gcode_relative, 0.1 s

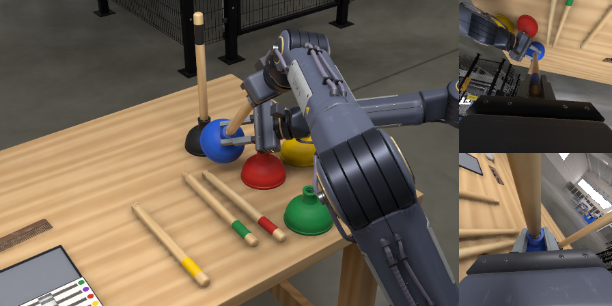R 743 -46 129, 81 53 -24, 54 -51 67, 32. L 573 29 315, 65 -30 -70, 27 95 -16, 21. Camera -97 790 869, 59 -59 -56, -72 -69 -3

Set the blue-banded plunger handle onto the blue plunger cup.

T1 G91 G1 X-0.2 Y-0.1 Z0.4 A-0.1 B-0.1 C0.1 S21.6
T2 G91 G1 X-0.4 Y0.6 Z-0.2 A-0.2 B0.1 C-0.2 S32.0
